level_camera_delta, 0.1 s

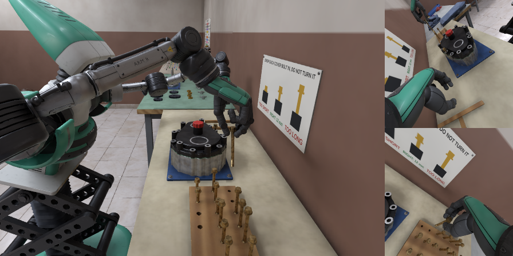R 95 214 508, 5 100 0, 100 -5 3, 7, tips 15 36 124, 24 58 125, 6 58 126, -10 40 66, -21 39 59. L 124 311 992, -1 100 2, -3 -2 100, 30, tips 15 -24 124, 24 -69 125, 6 -69 125, -10 -40 66, -21 -39 60. Base. Camera 429, 0 38 92, 100 -1 0

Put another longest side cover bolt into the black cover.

R472486544500500500499t500501500i500500500m500500500r500500500l501500500 L500500500500500500501t500500500i500500500m500500500r500500500l500500500 B500500500
